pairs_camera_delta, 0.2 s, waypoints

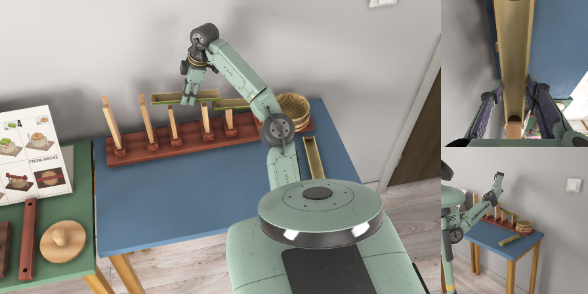R -115 -179 1540, -27 64 72, 19 77 -61, 43. Base. Camera 1341, -5 -61 -79

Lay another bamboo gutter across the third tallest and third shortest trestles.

position x=+0 y=+0 z=+3 rotation rx=+0.2 ry=+0.0 rz=-0.1 grip=-6 | base forward=-1 left=+0 turn_left=+0.0
